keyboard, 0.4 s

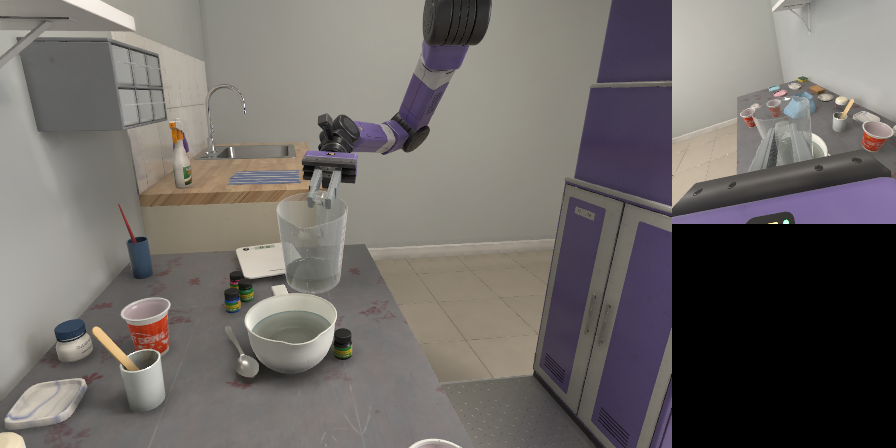R -31 189 724, -15 36 -92, -99 -5 14, 22. Camera 457, 0 31 95, 100 1 0

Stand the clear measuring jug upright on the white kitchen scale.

> a24 f6 w93 k3 e12 j1 x22
